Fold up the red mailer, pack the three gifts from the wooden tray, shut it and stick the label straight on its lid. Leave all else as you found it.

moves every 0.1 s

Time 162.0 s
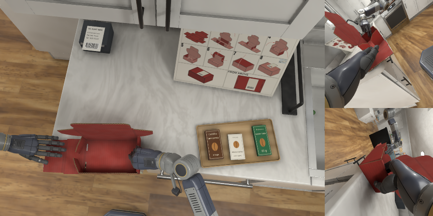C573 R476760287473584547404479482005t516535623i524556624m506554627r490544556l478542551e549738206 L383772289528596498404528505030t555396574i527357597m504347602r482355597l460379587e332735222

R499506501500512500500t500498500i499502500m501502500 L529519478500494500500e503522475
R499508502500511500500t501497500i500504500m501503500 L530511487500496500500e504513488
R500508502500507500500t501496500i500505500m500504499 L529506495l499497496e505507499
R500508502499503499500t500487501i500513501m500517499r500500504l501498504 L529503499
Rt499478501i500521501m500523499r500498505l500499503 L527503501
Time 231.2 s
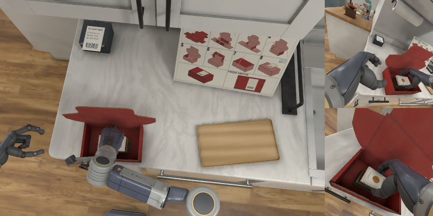C573 R451753298500600502505498600051t515512624i524578625m506578625r490542556l478542551e525702244 L396728294588547512515496401052t515487624i524420625m507419625r490460566l478461559e331745199

R501511498e499504500
R501506498e499503500
hold
hold
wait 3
R502498499
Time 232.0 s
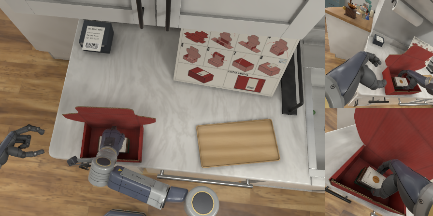C573 R451756297500600502505498600051t515512624i524578625m506578625r490542556l478542551e526704244 L396728294588546512515496401052t515487624i524420625m507419625r490460566l478461559e331745199

hold
hold
hold
Rt500506500i500497500m500497500
Rt500499500i500499500m500499500
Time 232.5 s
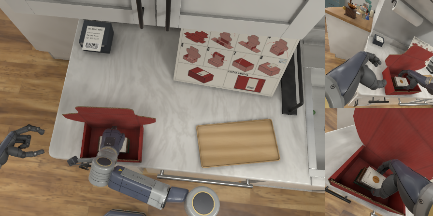C573 R452756297500600502505498600052t515511625i524578625m507578626r490542556l478542551e526703244 L396728294588546512515496401052t515487624i524420625m507419625r490460566l478461559e331745199

Rt500499500i500502500m500501500
Rt500498500i500503500m500503500
Rt500497500i500504500m500504500
Rt500493500i500508500m500509500r500499502l500499501
Rt500495500i500507500r500497503l501497503
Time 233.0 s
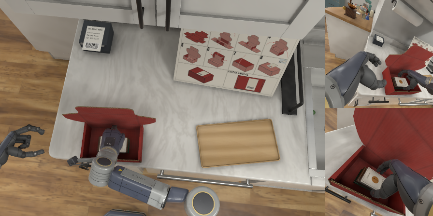C573 R452756297500600502505498600065t515505625i524585626m507585626r490541557l478541551e526703244 L396728294588547512515496401052t515487624i524420625m507419625r490460566l478461559e331745199

Rt500498500r500499506l501498505
Rt500501500r500499504
Rr500500503
R501491499r500500502l500501503
R501475499r500500502
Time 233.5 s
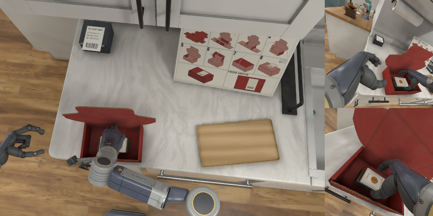C573 R452753297500600502505498600068t515505625i524588625m507588626r490540563l478540557e526703244 L396728294588547512515496401052t515487624i524420625m507419625r490460566l478461559e331745199

R504466495500500502500r500500502l500500502e506484498
R510466489501501507500r500500502l500500501e518488491
R518470485501502512500r500500502l500500501e529498483
R524477485501503516500l501500501e538509475
R528483487502503518500e541517468
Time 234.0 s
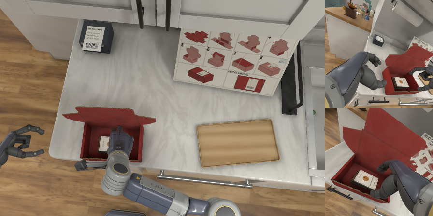C573 R459737292480598505509497600068t515505625i524588625m507588626r490540566l479540559e538700237 L396728294588546512515496401052t515487624i524420625m507419625r490460566l478461559e331745199

R530485487502503519500e539522463
R533487487501504519500e539526456
R537489488501504519500e534530451
R539490489502503519500e526533448
R540492491502503518500e520533447
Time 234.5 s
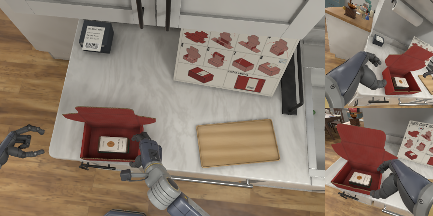C573 R477730286448584510516498599068t515505625i524588625m507588626r490540566l479540559e557715212 L396728294588547512515496401052t515487624i524420625m507419625r490460566l478461559e331745199

R541493493502503518500e512532449
R541495496502503518500e505533453
R540497499502504519500e498533459
R539499502502504519500e492531467
R537500506502503518500e489528477
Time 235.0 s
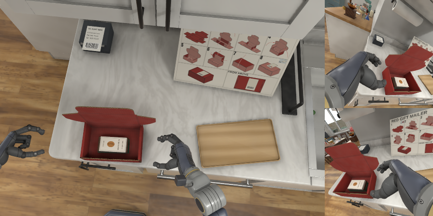C573 R498727286423561518523501597068t515505625i524588625m507588626r490540566l479540559e559733187 L396728294588547512515496401052t515487624i524420625m507419625r490460566l478461559e331745199

R535502510502503518500e487525487
R526502509501503514500
R512501504500501507500
hold
hold
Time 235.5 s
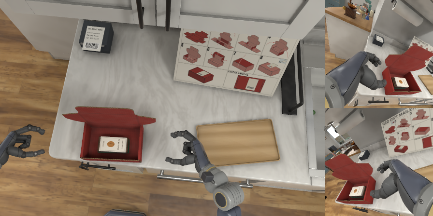C573 R507728289414546521525504597068t515505625i524588625m507588626r490540566l479540559e554740183 L396728294588547512515496401052t515487624i524420625m507419625r490460566l478461559e331745199

hold
hold
R499500499
R498501499
hold
hold
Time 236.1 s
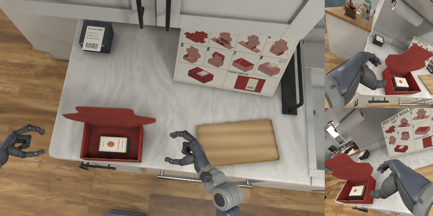C573 R506728289414547521525504597068t515505625i524588625m507588626r490540566l479540559e554740183 L396728294588547512515496401052t515487624i524420625m507419625r490460566l478461559e331745199

hold
R490488511501496500500t500508500i500492500m500491500 L511489511501504500500t500491500i500508500m500508500
R480478524501492500500t500511500i500488500m500488500 L522479523501508500500t500488500i500512500m500512500
R476476531501491499500t500511500i500489500m500488500 L526475529501509500500t500488500i500512500m500512500e496472548
R476476531501491500500t500510500i500488500m500487500 L526475529501509500500t500492499i499504500m499504499e500472546
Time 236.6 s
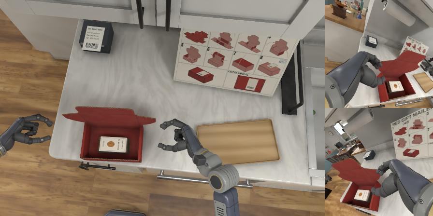C573 R498720299413547511514502599046t515516625i524576626m507576626r490540566l479540559e556734197 L405719304588547502504497400029t515475625i524431625m507431625r490460566l478461559e329737213

R476474529502491500500t500510500i500495500m500494500 L526474526502509500500t500499500i500503500m500503500e506474544
R476474527502492500500t500509500i500494500m500494500 L526474525502509500500t500494498i500504499m500504499
R477474527501492500500t500500499m500497499 L526474525502508500500t501483495i499510497m500510497r500500498l501499498
R478477526501492500500t501504499i500494499m500494499r500500499l500500499 L524477524501508500500t500496499i500502499m500502499r500500501l501500500
R486485516501495500500t500501500i500499500m500499500r500500501l500499500 L515486515501505499500t500506502i500497501m500497501r500500501
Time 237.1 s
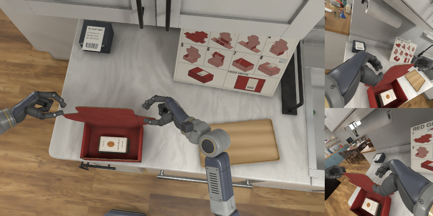C573 R486707314412547498498500600028t515524624i524567625m507567625r490540565l479540559e550721220 L419707317587547488487499401012t516464622i523437624m506437623r490460565l479461559e336724236

Rt501506499i500498499m500498499r500500499 Lt499511503
Rt500501500i500501500m500501500r500500501
Rt500502500i500499500m500499500
Rt500504500i500497500m500497500r500501498l500501499
Rt499500500i500501500m500499500r500501500l500501500 L500500500
